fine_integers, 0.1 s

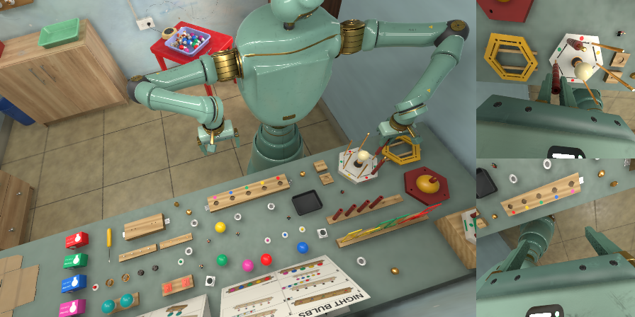R 337 -319 309, -1 0 -100, 0 -100 0, 110. L 393 322 165, -1 0 -100, -7 -100 0, 15. Base. Camera 836 -270 1042, -51 0 -86, 19 97 -11
33746,-31946,30929,-31371,-35,151,11000,39261,32175,16536,-31385,1047,129,1491,0,0,0

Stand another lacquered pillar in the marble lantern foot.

33755,-31967,30917,-31366,-34,153,11000,39288,32177,12596,-31405,1036,14,0,-5,7,0
